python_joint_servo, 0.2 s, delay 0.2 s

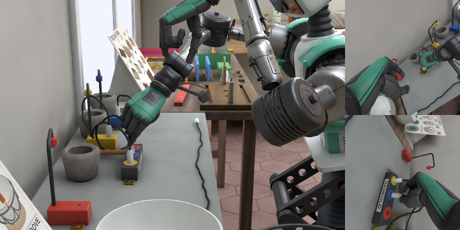R joints 114 9 -102 92 -115 46 -166, 539 159 928, 47 -11 -87, 26 97 1, 0, tips 8 40 124, 15 59 127, 7 44 70, -10 41 62, -21 39 57. L joints 94 64 -30 121 84 -115 46, 412 264 1160, 0 -1 -100, -100 1 0, 16, tips 15 -26 124, 15 -68 125, 6 -44 74, -9 -40 66, -21 -39 59. Torso joints 187. Base. Camera 321 1241 1343, 10 -95 -30, -99 -11 -1
right.servo_j([1.985, 0.155, -1.787, 1.603, -2.014, 0.811, -2.898])
right.gripper.move(0.000)
right.move_thumb(0.008, 0.040, 0.124)
right.move_index(0.015, 0.059, 0.127)
right.move_middle(0.007, 0.044, 0.070)
right.move_ring(-0.010, 0.041, 0.062)
right.move_little(-0.021, 0.039, 0.057)
left.servo_j([1.644, 1.112, -0.526, 2.111, 1.467, -1.999, 0.800])
left.gripper.move(0.016)
left.move_thumb(0.015, -0.026, 0.124)
left.move_index(0.015, -0.068, 0.125)
left.move_middle(0.006, -0.044, 0.074)
left.move_ring(-0.009, -0.040, 0.066)
left.move_little(-0.021, -0.039, 0.059)
torso.move(0.187)
base.move(0.000, 0.000, 0.000)

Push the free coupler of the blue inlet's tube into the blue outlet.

right.servo_j([1.963, 0.155, -1.809, 1.600, -2.024, 0.804, -2.894])
right.move_thumb(0.016, 0.050, 0.121)
right.move_index(0.018, 0.045, 0.122)
right.move_ring(-0.010, 0.041, 0.063)
left.servo_j([1.649, 1.107, -0.529, 2.107, 1.464, -2.003, 0.800])
left.gripper.move(0.015)
left.move_index(0.016, -0.068, 0.126)
